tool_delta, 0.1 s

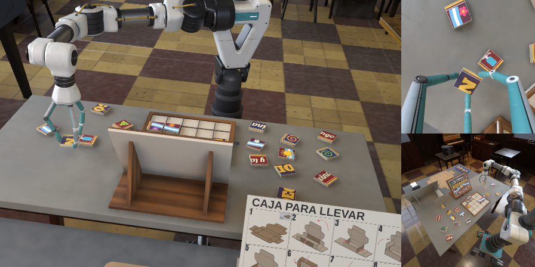R -368 879 1287, 0 100 0, 100 0 3, 56, tips 0 -32 198, 31 17 199, -31 17 199. Base. Camera 936, 3 54 84, 100 -6 0

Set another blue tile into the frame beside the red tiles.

R527565493500500460485t500508499i481493496m518493496 B500500500
